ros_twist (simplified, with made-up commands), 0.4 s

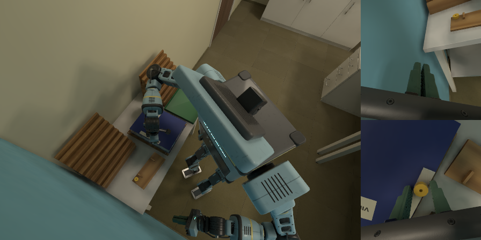R 297 -260 83, 0 0 -100, 31 95 0, 33. L 371 194 118, 75 -51 -43, -66 -48 -57, 4. Base. Camera 400 170 1126, -26 -41 -87, -90 44 6

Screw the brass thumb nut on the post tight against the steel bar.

right_twist: {linear: {x: 0.000, y: 0.000, z: 0.000}, angular: {x: 0.00, y: 0.00, z: 2.00}}
right_gripper: {position: 0.033}
left_twist: {linear: {x: 0.000, y: 0.000, z: 0.000}, angular: {x: 0.00, y: 0.00, z: 0.00}}
left_gripper: {position: 0.007}
cmd_vel: {linear: {x: 0.000, y: 0.000}, angular: {z: 0.000}}
